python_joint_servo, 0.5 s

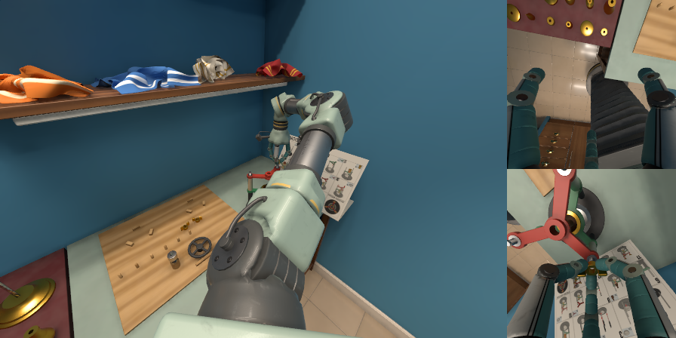R joints 52 125 -82 62 -89 95 -171, -3 -795 244, 0 1 -100, -21 -98 -1, 15, tips 0 -14 145, 14 8 145, -14 8 146. L joints 111 9 -89 90 -108 116 -47, 451 -29 325, 0 0 -100, 0 -100 0, 142, tips 0 82 147, 71 -41 147, -71 -41 147. Torso joints 378. Base. Head -84 32. Camera 33 -94 634, 9 -84 -53, -99 -10 0
right.servo_j([0.916, 2.181, -1.434, 1.086, -1.547, 1.665, -2.977])
right.gripper.move(0.015)
right.move_thumb(0.000, -0.014, 0.145)
right.move_index(0.014, 0.008, 0.145)
right.move_middle(-0.014, 0.008, 0.146)
left.servo_j([1.930, 0.158, -1.550, 1.569, -1.886, 2.018, -0.812])
left.gripper.move(0.142)
left.move_thumb(0.000, 0.082, 0.147)
left.move_index(0.071, -0.041, 0.147)
left.move_middle(-0.071, -0.041, 0.147)
torso.move(0.378)
base.move(0.000, 0.000, 0.000)
head.move(-1.466, 0.560)

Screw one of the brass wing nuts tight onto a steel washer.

right.servo_j([0.923, 2.178, -1.442, 1.087, -1.550, 1.655, -2.970])
right.gripper.move(0.001)
right.move_thumb(0.000, -0.006, 0.141)
right.move_index(-0.001, 0.004, 0.138)
right.move_middle(0.001, 0.002, 0.138)
